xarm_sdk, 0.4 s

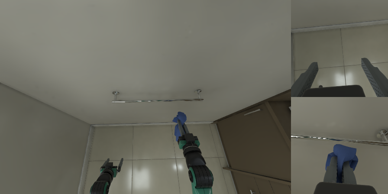R 389 -191 264, 88 0 -48, 0 -100 0, 8. L 204 200 16, 39 0 -92, 0 -100 0, 80. Base. Camera 262 -1 840, 44 -1 -90, -2 -100 0
right.set_servo_cartesian([389.4, -191.1, 264.0, -179.9, -61.2, -0.4])
right.set_gripper_position(82)
left.set_servo_cartesian([204.2, 199.8, 16.3, 179.9, -23.0, -0.1])
left.set_gripper_position(850)
base.move(0.0, 0.0, 0.0)

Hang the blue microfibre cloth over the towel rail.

right.set_servo_cartesian([486.6, -196.8, 288.9, -180.0, -64.8, 0.0])
right.set_gripper_position(43)
left.set_servo_cartesian([204.4, 199.7, 16.6, 179.9, -23.0, -0.1])
base.move(-0.1, -0.2, 0.0)
